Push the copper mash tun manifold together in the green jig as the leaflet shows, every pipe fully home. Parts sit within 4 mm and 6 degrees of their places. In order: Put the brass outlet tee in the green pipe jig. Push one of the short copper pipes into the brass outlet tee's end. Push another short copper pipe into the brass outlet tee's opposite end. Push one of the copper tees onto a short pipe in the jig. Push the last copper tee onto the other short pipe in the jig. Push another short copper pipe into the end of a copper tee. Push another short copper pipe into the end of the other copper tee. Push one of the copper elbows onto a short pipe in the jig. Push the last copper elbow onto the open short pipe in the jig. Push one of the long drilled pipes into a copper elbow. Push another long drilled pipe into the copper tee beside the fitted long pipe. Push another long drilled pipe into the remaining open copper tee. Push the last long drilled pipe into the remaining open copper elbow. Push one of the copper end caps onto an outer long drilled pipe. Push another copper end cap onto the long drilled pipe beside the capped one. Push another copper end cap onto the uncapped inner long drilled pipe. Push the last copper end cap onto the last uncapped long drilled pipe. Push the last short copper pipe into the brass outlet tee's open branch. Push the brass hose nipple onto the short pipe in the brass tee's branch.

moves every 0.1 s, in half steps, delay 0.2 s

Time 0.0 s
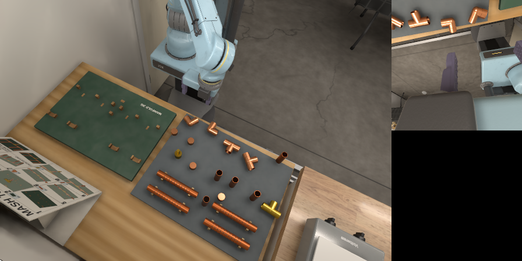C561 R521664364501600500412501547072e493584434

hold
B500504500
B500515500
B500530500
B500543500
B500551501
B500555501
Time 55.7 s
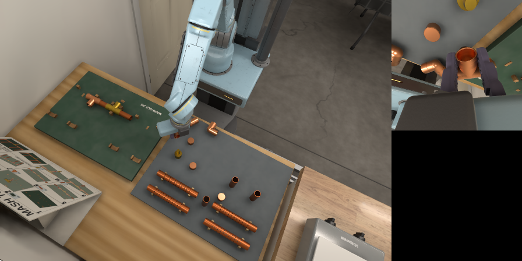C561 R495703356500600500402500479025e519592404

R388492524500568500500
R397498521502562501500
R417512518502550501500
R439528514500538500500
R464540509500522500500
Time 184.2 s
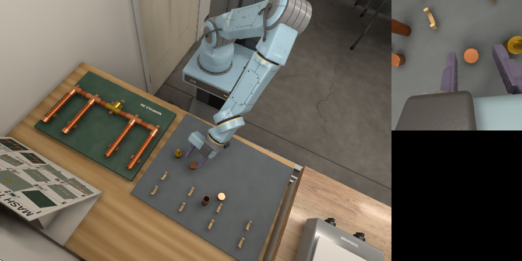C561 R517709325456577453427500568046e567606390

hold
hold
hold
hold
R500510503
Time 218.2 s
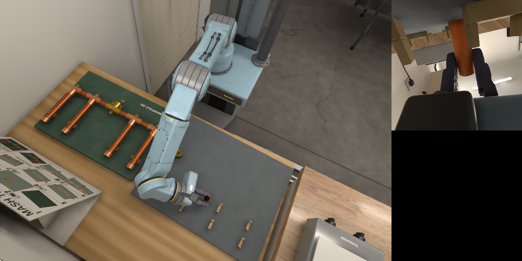C561 R525708293588542480522500598020e508644367

R490474515501494506500
R481464531502490511500
R465456554504482522500
R453454575504474529500
R440460593504468537500
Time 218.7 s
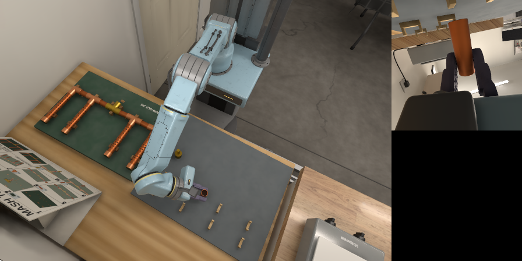C561 R521701300585551488514500599020e508635370

R432468601501466540500
R430474605499464543500
R429484606496464544500
R428492603493464541500
R424496606491464540500
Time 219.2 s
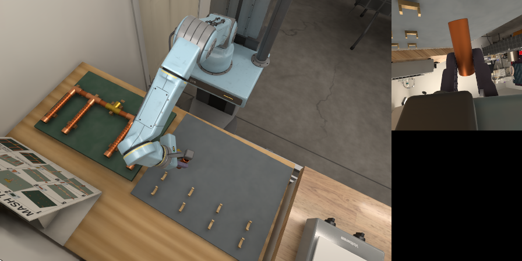C561 R503693327561579509484501599020e510614383

R423498607490462542500e527436553
R425498604487464540500e529438557
R425498604483464539500
R426498602481466538500
R428498601478466536500
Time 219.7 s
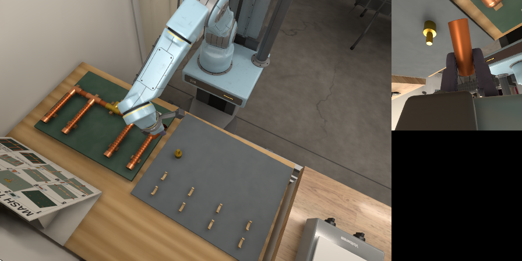C561 R483693356524596512452501588020e515597399

R429496599476464534500
R427496598473464532500
R432498594472466529500
R447500576477476523500
R462500554483482517500
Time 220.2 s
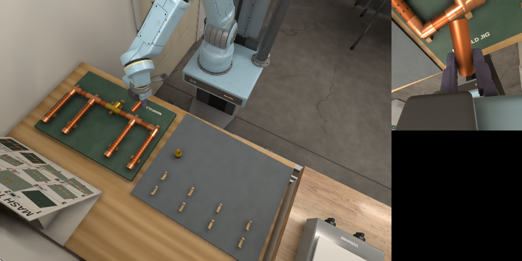C561 R463692382492599490426501568020e513584421

R470500540486486512500
R471502541486486510500e476494544
R473504539487486508500e475498543
R478510531488488506500
R482514526489490505500
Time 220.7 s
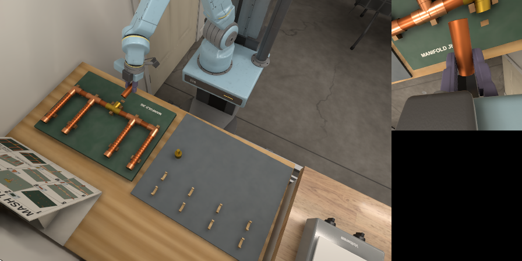C561 R454693395483595475417500556020e507582434

R483514525491492506500
R484516523491492506500
R487528518492494504500
R490546515493496503500
R492556509496496502500
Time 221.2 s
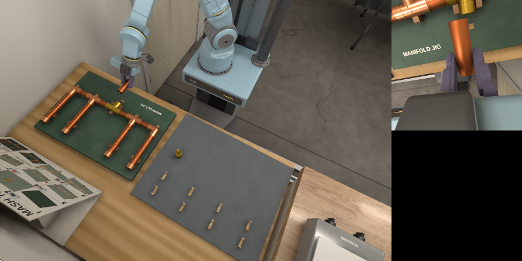C561 R450698401480592465413500549020e496584446

R495556504
R500548497497500500500
R501532496
R498516499
hold
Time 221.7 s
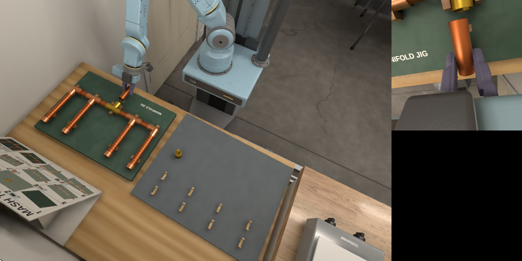C561 R448711402480591463412500548020e477594457

hold
hold
hold
hold
R498504499
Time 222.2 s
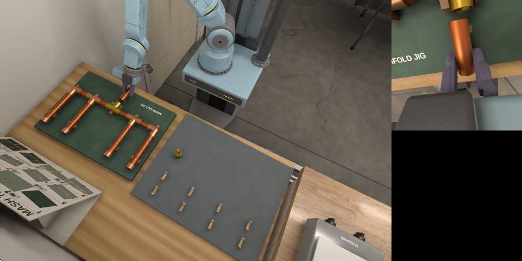C561 R448712402480591463412500548020e476595457

R498506499
R496508499
R496508499e488510504
R496508499500502500500e488510504
R495508497e489508502
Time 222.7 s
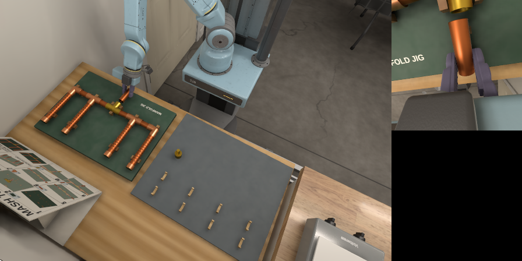C561 R448714402480591463412500548020e474597458

R496508495e490508498
R497506493e493506495
R496502492e497502493
R494500491e500500490
R494500491e501500488
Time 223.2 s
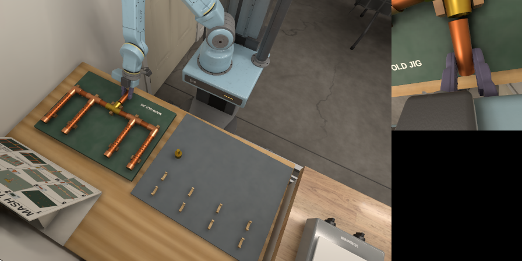C561 R446715400480591463413500549020e472599457

R496500492e501500488
R494500491e501500488
R494500491502498501500e500500490
R496500492e500500490
R497500493e500500493
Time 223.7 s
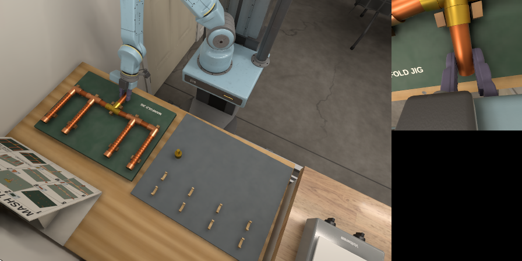C561 R445715398479591464413500549020e472599454

R497500493e501500496
Re501500496
hold
hold
hold
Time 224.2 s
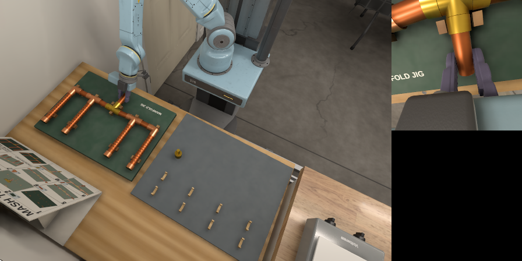C561 R444715397479591464413499548020e472599452

R500500497
hold
R500500497
hold
hold
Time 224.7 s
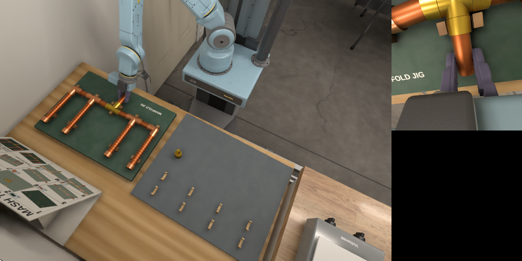C561 R444715397479591464413499549020e472599452

R501500498
R500500497
hold
R500500497
hold
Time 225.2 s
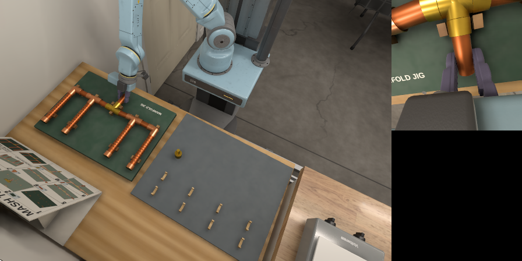C561 R444715396479591464413499549020e472599451

hold
R501500498498498499511
hold
R498500499500500500500
hold
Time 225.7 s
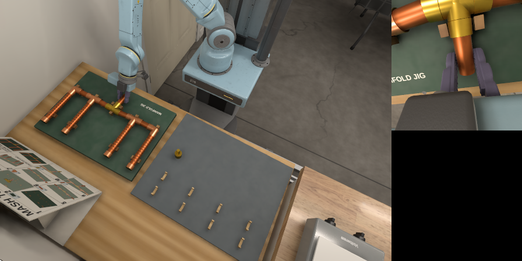C561 R444715396480591463412500548031e472599452

R500500500
hold
hold
hold
R502498501
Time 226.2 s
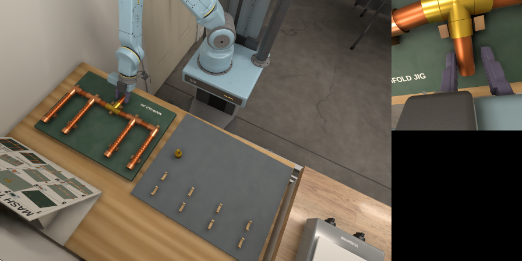C561 R444715396480591463412500548031e472599451

R503492502
R504482501
R509472497504496498500
R513462492508492496504
R516462487511488495500e579462421
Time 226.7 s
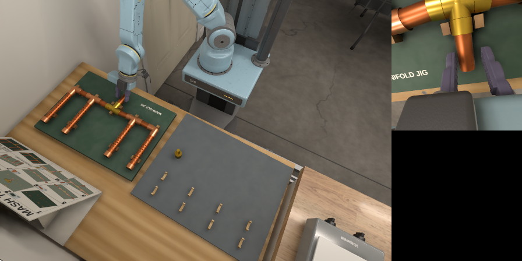C561 R445712396481591464412500547031e477595448

R518472488512488496500
R515476489513488495500
R517478485513486495500
R518478488516486494500e538492466
R521478483519484494503e534494468
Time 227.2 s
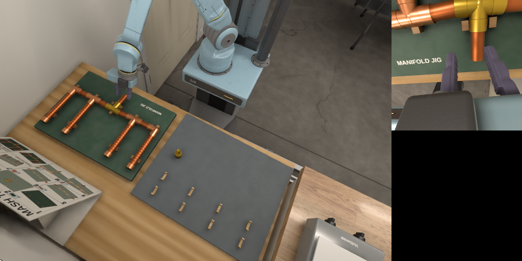C561 R450703392489595472407500537035e495588431

R532478476526476494500e540498457
R539480469532470493500
R542480468535468492500
R549482461542462495500
R558486452549456500500
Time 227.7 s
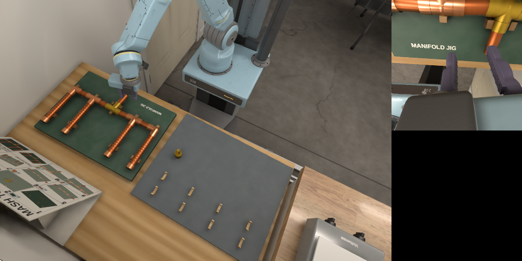C561 R459697386499600495401500514038e505588420

R565492445554452503500
R569494439556448507500
R569496436557446513500
R567498435558446518500
R565500435553446525500
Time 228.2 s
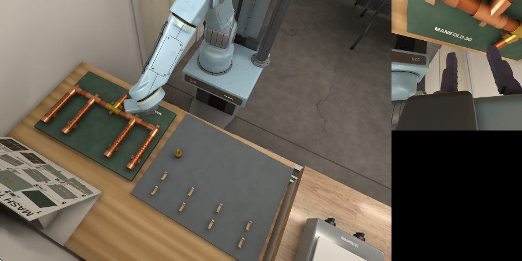C561 R476694371485590542405499468038e520595399

R564506432550446530500
R563514434546446535500
R560526432544446538500
R551532441537452538500
R545534449529458535500
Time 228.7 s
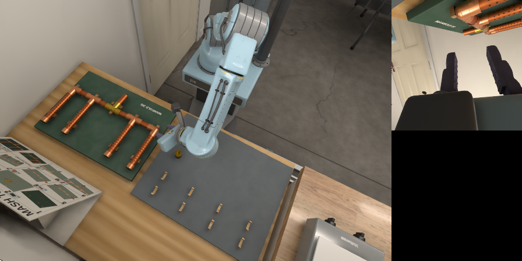C561 R493697353437553557432499426038e546613379

R533528462521468526500
R522518476513478519500
R508510489508490510500
hold
hold
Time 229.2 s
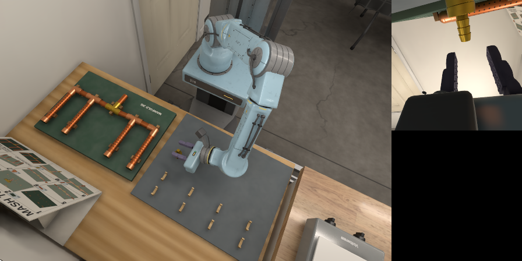C561 R501702344415527545453500411038e562628372

hold
R502504501
R500510503
R499522504
R498530503
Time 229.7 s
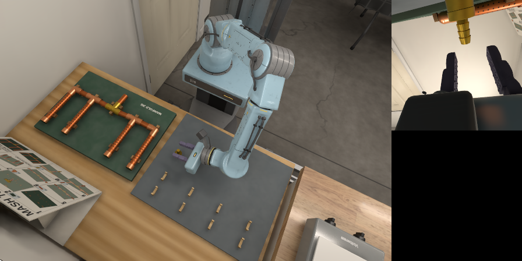C561 R501704344415527545454500411038e562628372

R496528495
R495522489
R494514491
R496506495
R498502496
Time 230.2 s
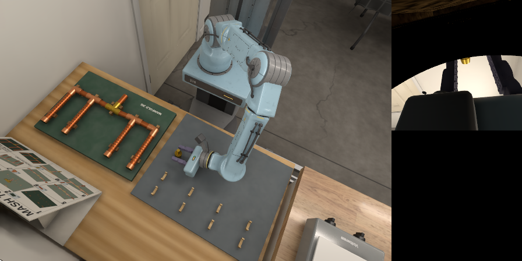C561 R500710343415527545453500411038e561634369

hold
hold
R500498500500498500462
hold
R500500500
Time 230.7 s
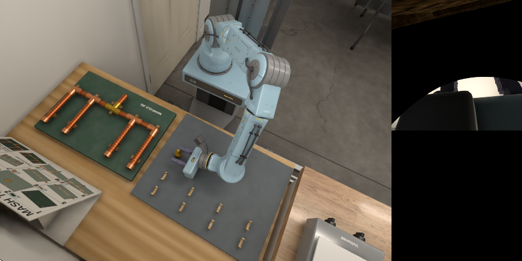C561 R499710343415527544454500411035e561634369

hold
hold
hold
hold
hold
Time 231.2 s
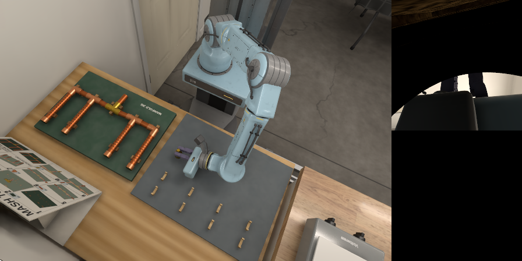C561 R499710343414527544454500411012e561634369

R500494500
R499484502498502499500
R494468513495508494500
R487454525492518487500
R477440540484530477500
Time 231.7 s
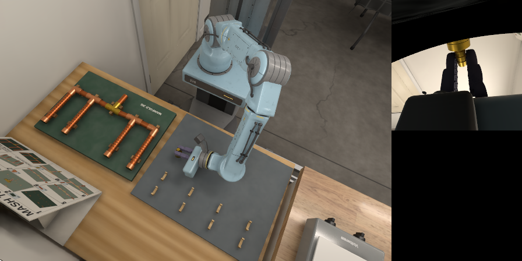C561 R499707344416530546452500412012e560630370

R470434554476540468500
R461438570469548464500
R454448580463552462500
R449464587458554466500
R447480590453556470500
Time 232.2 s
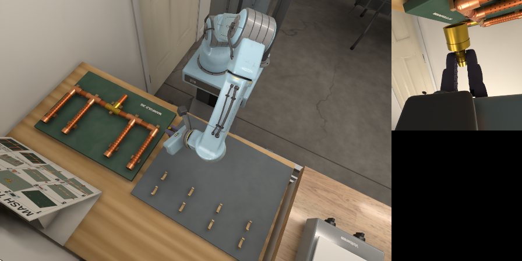C561 R490691360450563560423500436012e540605385

R443494592449556475500
R438502593448556481500
R440504590449554486500
R438504589447554492500e458460592
R438512586445554498500e465468585
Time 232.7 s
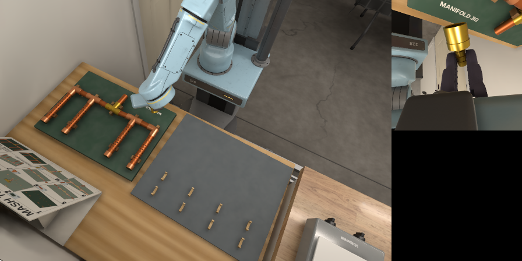C561 R474689384494593536401500484012e519588411

R438520581447552502500
R446526567455544505500
R457530551464536509500
R461534546469534510500
R468538539474526509500
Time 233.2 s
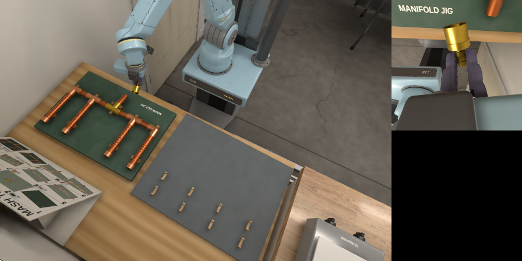C561 R459695404497600493404500529012e509583429

R475542529480520508500
R480544522484518509500e446516528
R485548514489512505500e441522525
R494548505494506501500e441524525
R497536500497502500500e456520518
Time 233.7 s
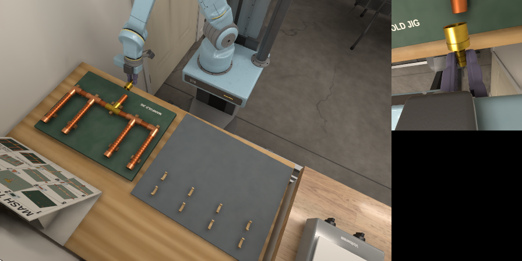C561 R452707412487596477412500547012e494586438

R498520499
hold
hold
hold
hold
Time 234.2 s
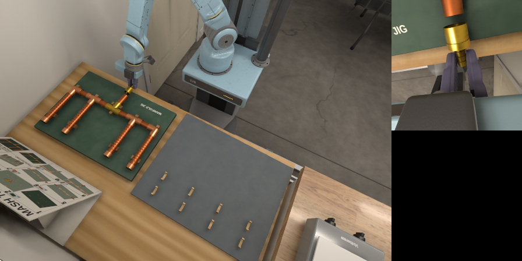C561 R451712412487596476412500548012e488589440

hold
R501502498
R500506497500502500500
R498508496
R498508496
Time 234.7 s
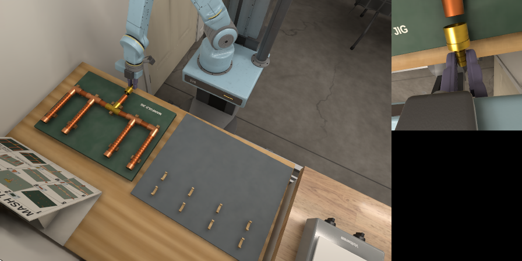C561 R451713411487596476412500548012e487590440

R498508496
R496508495500502500500
R495506494
R496502492
R494500491
